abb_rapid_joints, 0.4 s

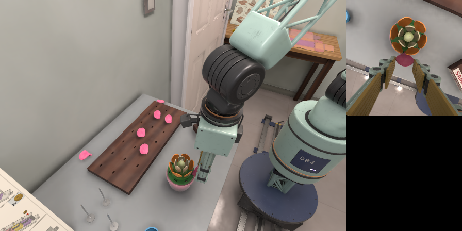R joints 36 27 113 -3 40 43, 576 -404 113, 0 -4 -100, -97 -23 1, 45. Torso joints 7. Camera 907 -343 636, -65 -33 -68, -48 88 3
MoveAbsJ [35.6,26.5,112.5,-2.7,39.9,42.8], vmax, fine, tool0;
g_MoveTo 44.7;
Set_torso [6.9];

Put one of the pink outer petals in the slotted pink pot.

MoveAbsJ [37.6,28.4,109.3,2.4,45.0,37.1], vmax, fine, tool0;
g_MoveTo 44.1;
